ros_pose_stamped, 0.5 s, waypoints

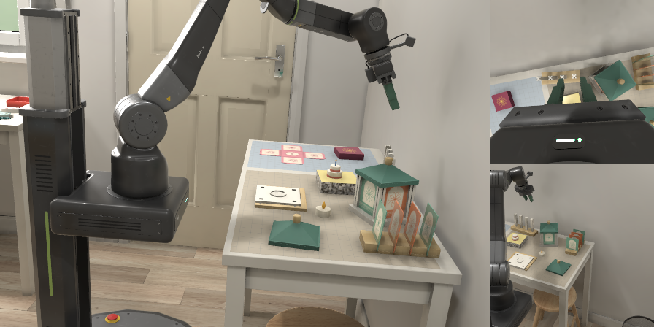R 714 169 268, 42 -4 -91, -11 -99 0, 31. Base. Camera 377 -1236 517, -4 95 -30, 100 6 6
pose: {position: {x: 0.7141, y: 0.1691, z: 0.2685}, orientation: {x: 0.975, y: -0.052, z: 0.216, w: 0.011}}
gripper: {position: 0.0308}
base: {forward: 0.0000, left: 0.0000, turn_left: 0.000}

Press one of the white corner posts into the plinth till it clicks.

pose: {position: {x: 0.7137, y: 0.1690, z: 0.1893}, orientation: {x: 0.975, y: -0.052, z: 0.215, w: 0.011}}
